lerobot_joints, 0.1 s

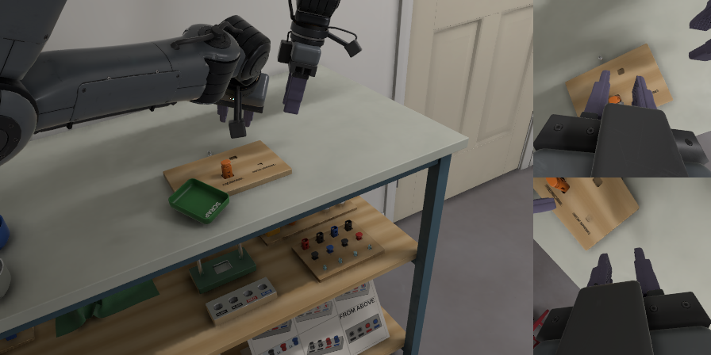R joints 7 53 -51 129 -57 -53 90, 259 -157 108, 20 22 -96, 57 -82 -7, 34. L joints 35 33 -100 119 9 -61 30, 304 -39 125, 47 -42 -78, -84 -47 -26, 34. Torso joints 582. Base. Camera -183 527 478, 51 -66 -55, -83 -56 -9
{"right_j1.pos": 7.3, "right_j2.pos": 52.5, "right_j3.pos": -51.4, "right_j4.pos": 129.0, "right_j5.pos": -57.5, "right_j6.pos": -53.2, "right_j7.pos": 90.1, "right_grip.pos": 36, "left_j1.pos": 35.3, "left_j2.pos": 32.8, "left_j3.pos": -99.5, "left_j4.pos": 119.1, "left_j5.pos": 9.1, "left_j6.pos": -61.1, "left_j7.pos": 30.0, "left_grip.pos": 36, "t1.pos": 581.7, "forward.pos": 0.0, "left.pos": 0.0, "turn_left.pos": 0.0}

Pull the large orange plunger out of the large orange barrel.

{"right_j1.pos": 7.5, "right_j2.pos": 48.9, "right_j3.pos": -54.3, "right_j4.pos": 125.6, "right_j5.pos": -47.1, "right_j6.pos": -52.5, "right_j7.pos": 73.2, "right_grip.pos": 36, "left_j1.pos": 36.4, "left_j2.pos": 37.1, "left_j3.pos": -91.8, "left_j4.pos": 117.8, "left_j5.pos": -17.1, "left_j6.pos": -49.6, "left_j7.pos": 33.1, "left_grip.pos": 36, "t1.pos": 581.8, "forward.pos": -0.2, "left.pos": -0.1, "turn_left.pos": 0.0}
